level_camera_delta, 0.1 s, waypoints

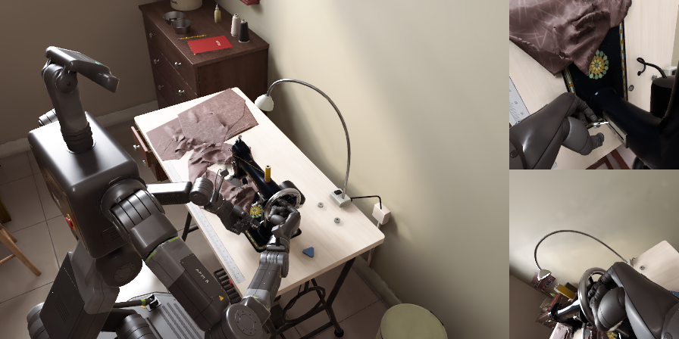R 69 992 939, -41 1 91, 91 0 41, 0, tips 21 44 80, 16 53 126, 6 44 75, -10 40 66, -22 38 60. L 6 1141 975, 88 21 -42, 3 -92 -39, 13, tips 15 -27 124, 15 -67 125, 6 -43 74, -10 -40 66, -21 -39 60. Base. Camera 1967, 0 67 74, 100 0 0

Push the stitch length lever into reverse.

R494506497500499501500t500500500i501495499m500500500r500500500l500500500 L500500500500500500501t500500500i500500500m500500500r500500500l500500500 B500500500
